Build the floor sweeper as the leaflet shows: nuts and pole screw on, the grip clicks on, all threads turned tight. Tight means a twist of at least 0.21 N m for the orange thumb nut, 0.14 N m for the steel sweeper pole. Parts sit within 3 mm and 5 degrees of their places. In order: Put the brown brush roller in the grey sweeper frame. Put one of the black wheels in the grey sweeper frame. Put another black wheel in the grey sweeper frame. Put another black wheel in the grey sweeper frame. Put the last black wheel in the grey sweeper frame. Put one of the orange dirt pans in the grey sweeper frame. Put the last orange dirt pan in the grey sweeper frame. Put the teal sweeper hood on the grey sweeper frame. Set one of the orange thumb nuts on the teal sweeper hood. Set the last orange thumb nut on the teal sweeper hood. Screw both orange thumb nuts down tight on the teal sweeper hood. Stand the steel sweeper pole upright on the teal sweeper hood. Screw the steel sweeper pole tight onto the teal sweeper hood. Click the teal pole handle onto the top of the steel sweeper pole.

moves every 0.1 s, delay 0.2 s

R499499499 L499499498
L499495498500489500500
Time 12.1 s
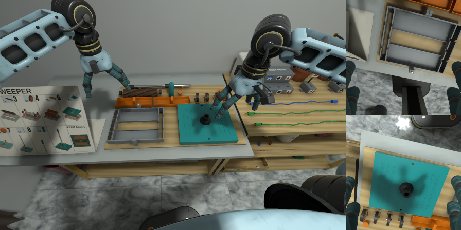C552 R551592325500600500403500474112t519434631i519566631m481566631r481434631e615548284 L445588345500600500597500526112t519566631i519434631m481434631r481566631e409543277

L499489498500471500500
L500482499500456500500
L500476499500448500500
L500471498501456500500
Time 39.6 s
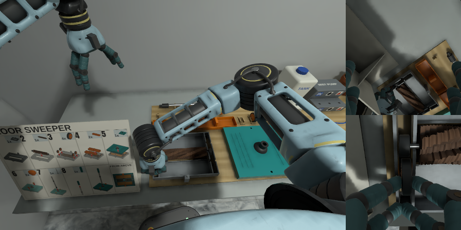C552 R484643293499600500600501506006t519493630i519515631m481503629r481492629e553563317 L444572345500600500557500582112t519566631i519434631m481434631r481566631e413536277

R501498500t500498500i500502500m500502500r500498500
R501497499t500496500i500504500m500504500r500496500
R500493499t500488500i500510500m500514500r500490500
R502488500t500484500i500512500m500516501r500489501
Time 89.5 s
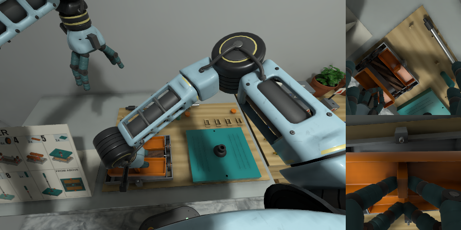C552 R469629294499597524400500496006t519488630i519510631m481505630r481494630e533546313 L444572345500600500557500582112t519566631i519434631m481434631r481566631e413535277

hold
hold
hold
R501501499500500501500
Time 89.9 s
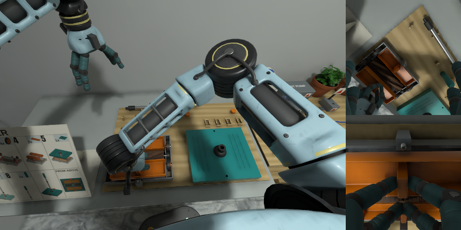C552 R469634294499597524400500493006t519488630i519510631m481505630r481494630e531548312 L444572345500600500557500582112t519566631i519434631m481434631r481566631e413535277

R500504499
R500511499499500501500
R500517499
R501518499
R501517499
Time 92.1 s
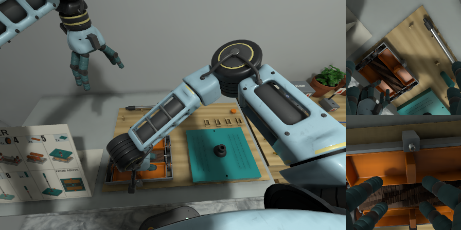C552 R472636295497598522400497499046t519468631i519530631m481528631r481472631e537548314 L445572345500600500557500582112t519566631i519434631m481434631r481566631e413535277

R570493516494522503500r500499500
R571493515495523502500
R571494515495523502500
R571494515495523501500
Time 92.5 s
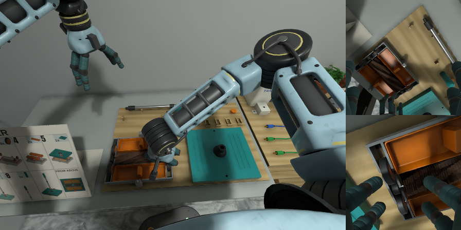C552 R492632300498599517403494523048t519468631i519532631m481531631r481469631e561545317 L444572345500600500557500582112t519566631i519434631m481434631r481566631e413535277

R571494516494523501500
R571494516494523501500
R569495515494523500500e573518445
R566497514495523500500e560525442
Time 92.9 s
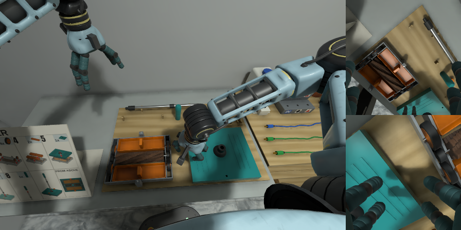C552 R516630305498599511413493549048t519468631i519532631m481531631r481468631e590544308 L444572345500600500557500582112t519566631i519434631m481434631r481566631e413535277

R561499513495522499500
R556502511495522498500
R545507509496517498500
R535511507498511498500
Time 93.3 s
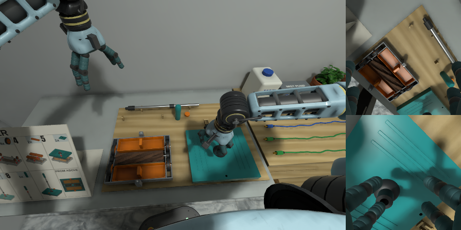C552 R541628311498600504432496573048t519468631i519532631m481531631r481468631e612552288 L444572345500600500557500582112t519566631i519434631m481434631r481566631e412535277

R521510504499506499500
hold
R503501500500501499500
R500500499
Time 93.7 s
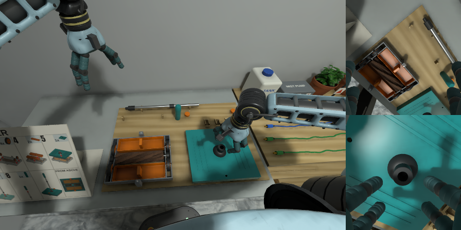C552 R554631314499600500444499583048t519468631i519532631m481531631r481468631e619555277 L444572345500600500557500582112t519566631i519434631m481434631r481566631e412535277

hold
hold
hold
hold
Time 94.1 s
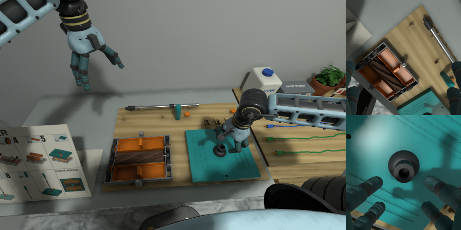C552 R555632315500600500445500583048t519468631i519532631m481531631r481468631e619555277 L444572345500600500557500582112t519566631i519434631m481434631r481566631e413535277

R498499499
hold
hold
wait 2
R500506498t500505500i500495500m500495500r500505500
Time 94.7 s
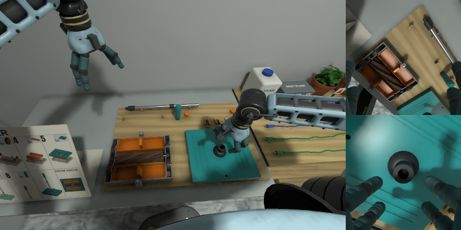C552 R555632315500600500445500583048t519468631i519532631m481531631r481468631e619555278 L444572345500600500557500582112t519566631i519434631m481434631r481566631e413535277

R500513498
R500517498r500505500
R500516499t500505500i500495500m500495500r500505500
R499513498i500495500m500495500r500505500
R499510499t500504500r500505500
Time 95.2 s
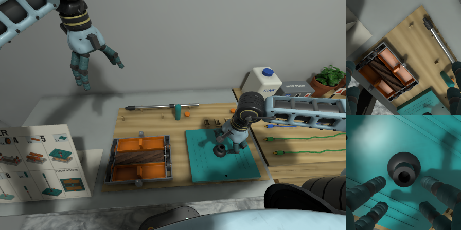C552 R555635314500600500445500583040t519472631i519528631m481528631r481472631e618555279 L444572345500600500557500582112t519566631i519434631m481434631r481566631e412535277

Rt500504500i500495500m500495500r500505500
Rt500504500i500495500m500495500r500505500
Rt500504500r500505500
Rt500502500i500501500m500496500r500505500
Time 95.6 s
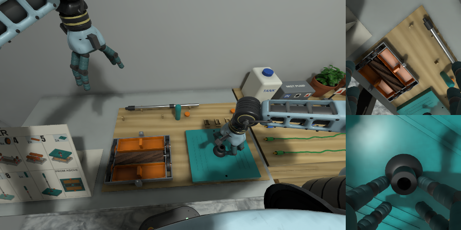C552 R555639314500600500445500583030t519477631i519523631m481523631r481477631e617556280 L444572345500600500557500582112t519566631i519434631m481434631r481566631e412535277

Rt500499500m500496500r500505500
Rm500496500r500505500
Rm500496500r500505500
Rm500496500r500505500
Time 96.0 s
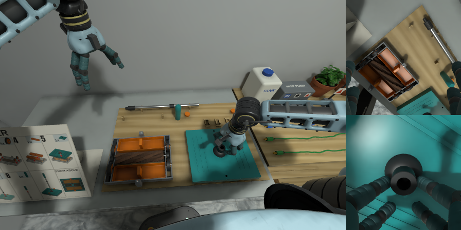C552 R555640314500600500445500583028t519479631i519523631m481518631r481483631e617556280 L444572345500600500557500582112t519566631i519434631m481434631r481566631e412535277

Rm500496500r500505500
Rm500496500r500505500
Rm500496500r500505500
Rm500496500r500505500
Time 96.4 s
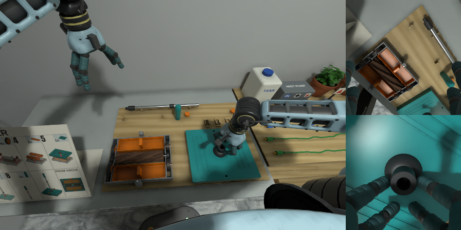C552 R555640314500600500445500583029t519478631i519523631m481513631r481489631e617556280 L444572345500600500557500582112t519566631i519434631m481434631r481566631e413535277

Rm500496500r500505500
Rt500510497i500485495m500488494r500513493
Rt500505500i500495500m500496500r500502500
Rt500501500i500498500m500498499r500503499
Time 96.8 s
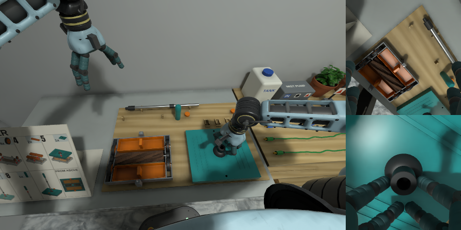C552 R555640314500600500445500583029t519478631i519523631m481510631r481493631e617556280 L444572345500600500557500582112t519566631i519434631m481434631r481566631e412535277

Rt500510496i500483494m500484492r500517491
Rt500520491i500469485m500471481r500530479
Rt500524488i500462479m500466475r500535473
hold
Rm500466475
hold
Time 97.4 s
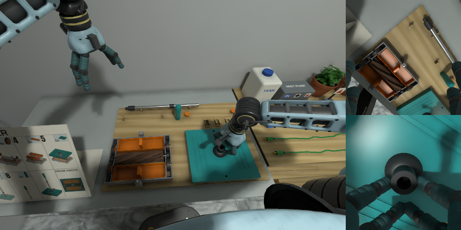C552 R555640314500600500445500583022t518482629i519520630m481507630r481497630e617556280 L444572345500600500557500582112t519566631i519434631m481434631r481566631e412535277

hold
R500494498
R499487498
R496476498
R491468498
R480461497
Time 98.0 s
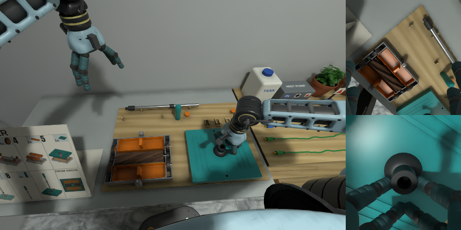C552 R555637314500600500445500583022t518482629i519520630m481507630r481497630e618556279 L444572345500600500557500582112t519566631i519434631m481434631r481566631e412535277

R467459496
R451464495500499500500
R440472495
R432482494
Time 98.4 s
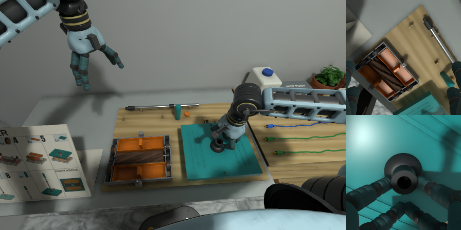C552 R549626314500600501445500583022t518482629i519520630m481507630r481497630e616553282 L444572345500600500557500582112t519566631i519434631m481434631r481566631e412535277

R428489493
R427494492
R426496492e430492543
R426497492e428492534
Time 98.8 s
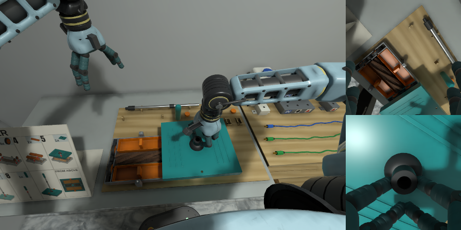C552 R528619312501600501444500583022t518482629i519520630m481507630r481497630e601547300 L444572345500600500557500582112t519566631i519434631m481434631r481566631e413535277

R426497492
R428498492
R431499493
R437501494
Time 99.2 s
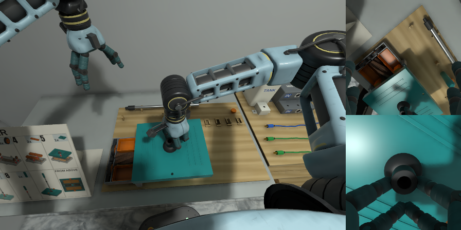C552 R500617310501600500444501583022t518482629i519520630m481507630r481497630e577544313 L444572345500600500557500582112t519566631i519434631m481434631r481566631e413535277

R444503494500500502500
R455508495
R466512497
R480511499
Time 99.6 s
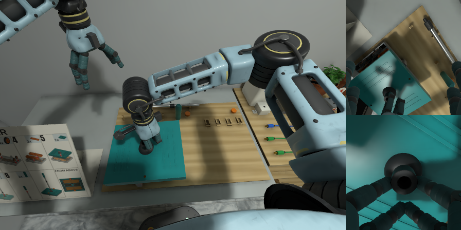C552 R479618308501600500444501583022t518482629i519520630m481507630r481497630e555545317 L444572345500600500557500582112t519566631i519434631m481434631r481566631e413535277

R491506499t500522490i500463478
hold
hold
hold
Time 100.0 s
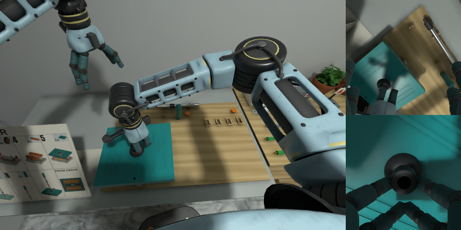C552 R472621308500600500444500583022t518482629i519520630m481507630r481497630e546548316 L445572345500600500557500582112t519566631i519434631m481434631r481566631e413535277

hold
hold
hold
R502500500
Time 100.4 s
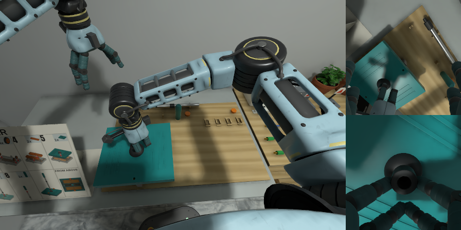C552 R472621308500600500444500583022t518482629i519520630m481507630r481497630e546548316 L444572345500600500557500582112t519566631i519434631m481434631r481566631e413535277

hold
hold
hold
hold
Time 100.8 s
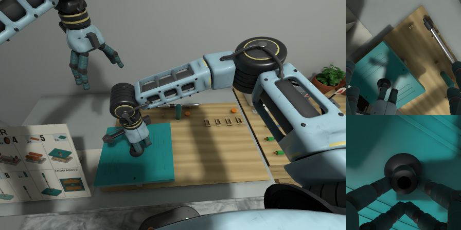C552 R472621308500600500444500583022t518482629i519520630m481507630r481497630e546548316 L444572345500600500557500582112t519566631i519434631m481434631r481566631e413535277

R501500499
R501502500500500501500
R501504500500500502500
R502505500500500503500
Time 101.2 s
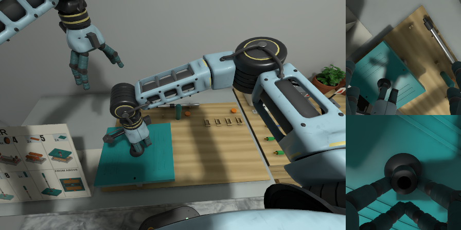C552 R472621308500600500444500583022t518482629i519520630m481507630r481497630e546548316 L444572345500600500557500582112t519566631i519434631m481434631r481566631e413535277

R502506499
R502506499501500502500
R501506499t500521491
R501506499
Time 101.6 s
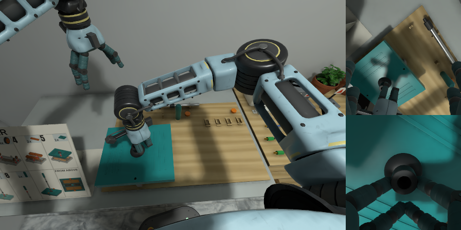C552 R472624308497600500444498583022t518482629i519520630m481507630r481497630e547550316 L444572345500600500557500582112t519566631i519434631m481434631r481566631e413535277

R501506499
R501506499
R500506499
R500506499
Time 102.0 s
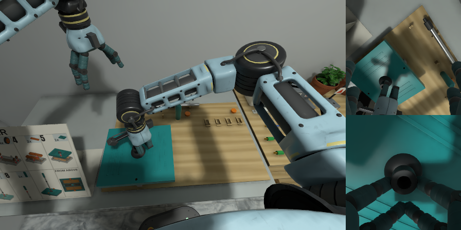C552 R473626308497600501444497583022t518482629i519520630m481507630r481497630e548551316 L444572345500600500557500582112t519566631i519434631m481434631r481566631e413535277

R501506499
R501506499
R501505499
R501505499
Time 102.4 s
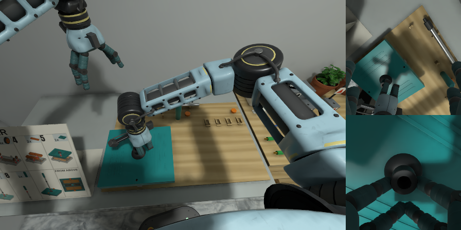C552 R472629308497600501444497583022t518482629i519520630m481507630r481497630e547552316 L444572345500600500557500582112t519566631i519434631m481434631r481566631e413535277

R501506499
R500506499
R500504499
hold
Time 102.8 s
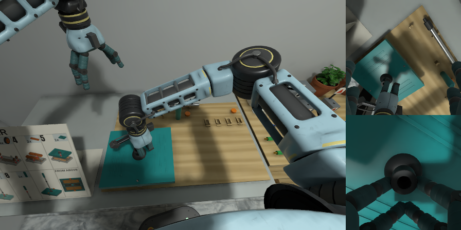C552 R473631308497600501444497583022t518482629i519520630m481507630r481497630e547553316 L444572345500600500557500582112t519566631i519434631m481434631r481566631e413535277

hold
R501499499t500518493i500467482m500470480r500530479
Rt500508498i500485495m500486494r500514493
R501498499t500499500i500501500m500501500r500499500
R501497499t500497500i500503500m500503500r500497500
R500493499t500496500i500504500m500504500r500496500
R502487500500501500500t500485500i500514500m500521500r500478500
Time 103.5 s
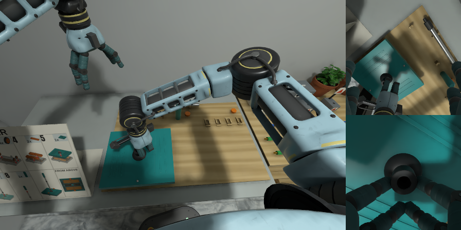C552 R472632308497600501444497583024t518481630i519521631m481508631r481496631e547554316 L444572345500600500557500582112t519566631i519434631m481434631r481566631e413535277

R509482502500504500500t500485501m500521500r500475500e509488501
R519480506499507500500t500491501i500508500m500518500
R534484513499511500500t500500501i500501500
R548489519499514499500i500498500m500504500
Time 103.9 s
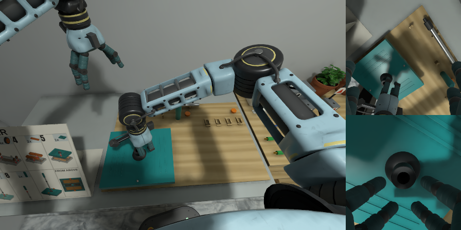C552 R473629309497600501446497584046t518469630i519531631m481522631r481481631e548552317 L445572345500600500557500582112t519566631i519434631m481434631r481566631e413535277

R559494525499516499500
R564496529499516499500
R564498535500516499500
R561498541500517498500
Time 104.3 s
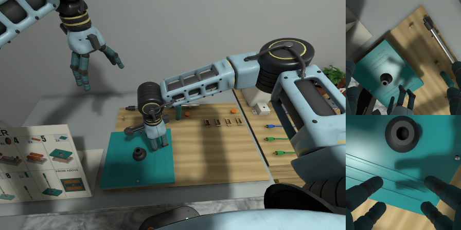C552 R487625315497600501459498591048t518468631i519532631m481531631r481469631e563549317 L444573345500600500557500582112t519566631i519434631m481434631r481566631e413535277

R554499549500517498500e539499487
R548499556499517498500e526499490
R540499562499517499500
R533500566500517499500
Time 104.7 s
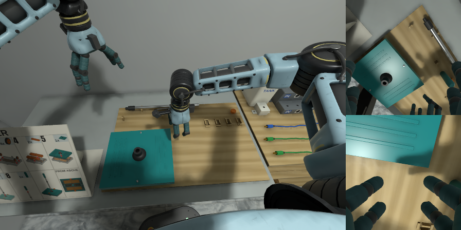C552 R508624329497600501478499597047t518469631i519532631m481531631r481469631e581549312 L444572345500600500557500582112t519566631i519434631m481434631r481566631e412535277

R527508564500517499500
R523517559501516498500
R517530546501516498500
R511540531501516499500
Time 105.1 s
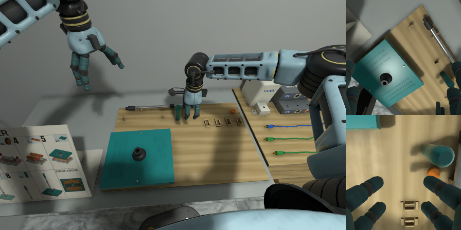C552 R520625350498600499498501600047t518469631i519532631m481531631r481469631e584550311 L444573345500600500557500582112t519566631i519434631m481434631r481566631e412535277

R505543516501513499500
R502539506501509499500
R500526501
R500514499
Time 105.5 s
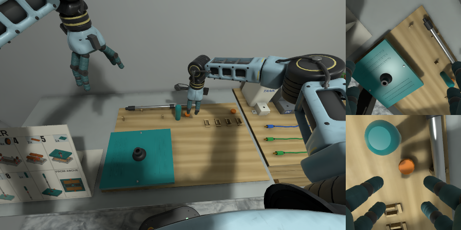C552 R525637363499600499516501599047t518469631i519532631m481531631r481469631e578556313 L444573345500600500557500582112t519566631i519434631m481434631r481566631e412535277

hold
hold
hold
hold
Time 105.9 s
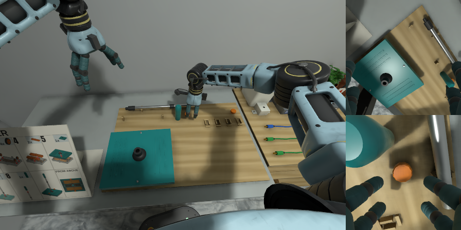C552 R525644364500600499520501598047t518469631i519532631m481531631r481469631e576560314 L444573345500600500557500582112t519566631i519434631m481434631r481566631e412535277

hold
hold
R499498498
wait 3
R499506499t500505500i500495500m500495500r500505500
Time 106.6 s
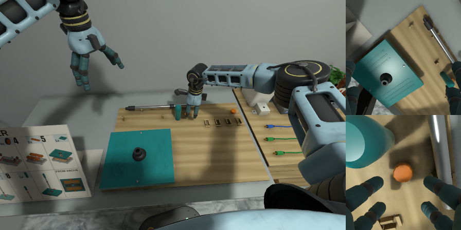C552 R525644364500600500520500598047t518469631i519532631m481531631r481469631e576560314 L444573345500600500557500582112t519566631i519434631m481434631r481566631e412535277

R499512499
R499515499t500505500i500495500
R499514499t500506500i500495500m500495500r500505500
R499511498t500506500i500495500m500495500r500505500
R500508498t500506500i500495500m500495500r500505500
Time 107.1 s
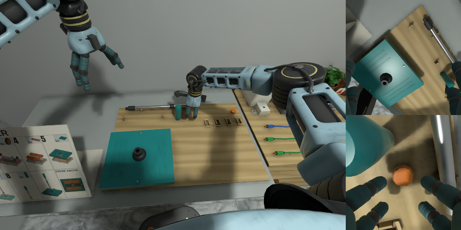C552 R525647364500600499520501598039t518473631i519528631m481527631r481473631e575561314 L444573345500600500557500582112t519566631i519434631m481434631r481566631e412535277

R500504499t500506500i500495500m500495500r500505500
Rt500506500i500495500m500495500r500505500
R500500499t500506500i500495500m500495500r500505500
Rt500500499i500500499m500495500r500505500
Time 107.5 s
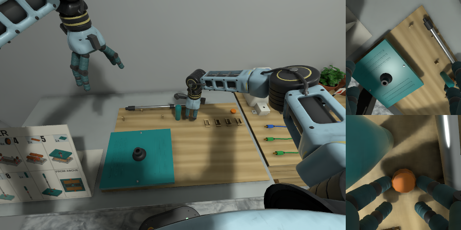C552 R525650364500600499520501598027t518480631i519523631m481522631r481478631e574563314 L444573345500600500557500582112t519566631i519434631m481434631r481566631e412535277

Ri500500499m500495500r500505500
Rm500495500r500505500
Rm500495500r500505500
Ri500501500m500495500r500505500
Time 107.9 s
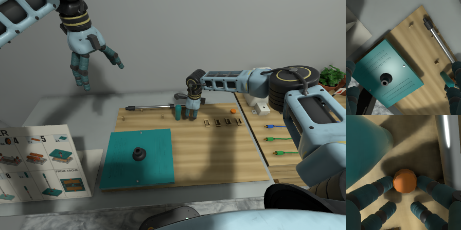C552 R525651364500600500520500598026t518481631i519523631m481516631r481484631e574563314 L444573345500600500557500582112t519566631i519434631m481434631r481566631e413535277

Rm500495500r500505500
Rt500499500m500495500r500505500
Rm500495500r500505500
Rm500495500r500505500
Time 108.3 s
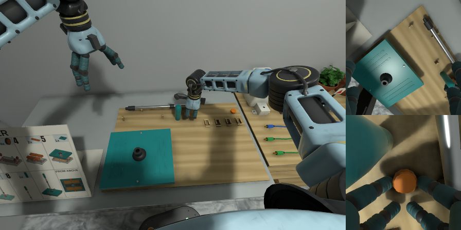C552 R525651364500600499520500598026t518481631i519523631m481511631r481488631e574563314 L444573345500600500557500582112t519566631i519434631m481434631r481566631e412535277

Rt500503499i500495499m500496498r500504498
Rt500512497i500483495m500485492r500515492
Rt500504501i500496501m500497500r500503500
R500496499t500503499i500493498m500492497r500508497
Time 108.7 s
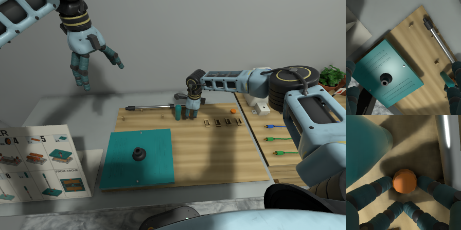C552 R525651364500600499520500598027t518480631i519523631m481507631r481493631e574563314 L444573345500600500557500582112t519566631i519434631m481434631r481566631e412535277

R500491499501500500500t500511495i500481493m500481490r500519490
R501482499t500518490i500469485m500471480r500529480
R501471499t500519491m500471480r500529480e506484500
R500459498i500469485m500470480r500529480e507479500
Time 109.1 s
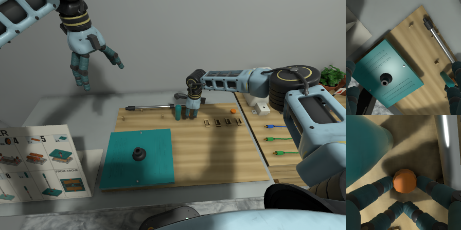C552 R525650364500600500520500598023t518482631i519521631m481506631r481494631e574563314 L444573345500600500557500582112t519566631i519434631m481434631r481566631e412535277

R500448498500499500500m500471480e509475499
R494442491500493500500
R485443478500483500500
R474454462499475500500
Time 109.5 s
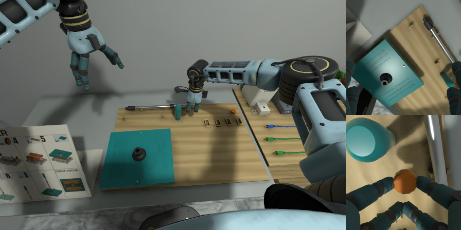C552 R525637364500600501519499598021t518484629i519521631m481505631r481495630e578556314 L444572345500600500557500582112t519566631i519434631m481434631r481566631e412535277

R466469450499470500500
R460482442499469500500
R458492438499468500500
R457498436499468500500e480495506
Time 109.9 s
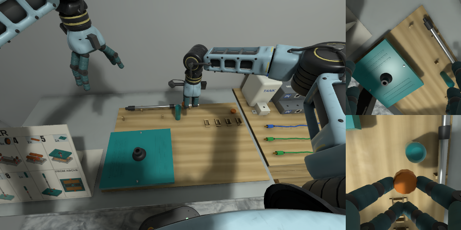C552 R519622356500600501500499600021t518484629i519521631m481505630r481495630e581548312 L444572345500600500557500582112t519566631i519434631m481434631r481566631e412535277

R457501436499468500500
R457502435499468500500
R457502435499468500500
R457502435500468500500
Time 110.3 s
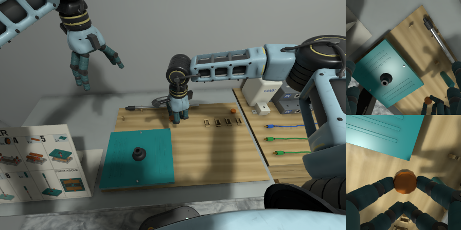C552 R504619333500600501459499591021t518484629i519521631m481505630r481495630e576546314 L444572345500600500557500582112t519566631i519434631m481434631r481566631e413535277

R457503436500468500500
R458505437499468500500
R459507438499468500500
R462511443499468501500e450505497
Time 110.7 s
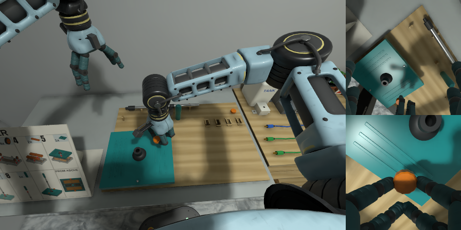C552 R491619314500600501431499573021t518484629i519521631m481505630r481495630e563546316 L444572345500600500557500582112t519566631i519434631m481434631r481566631e413535277

R466516449499468501500
R474522460499472501500
R482527473499480501500
R491525485500488501500
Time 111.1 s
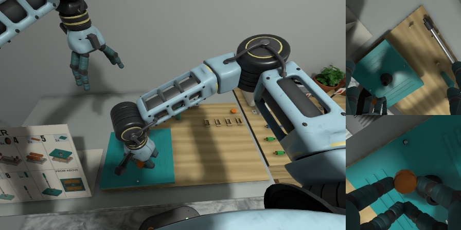C552 R476623292501600501407500537021t518484629i519521631m481505630r481495630e545548316 L444572345500600500557500582112t519566631i519434631m481434631r481566631e413535277

R497516493
hold
hold
R501500499
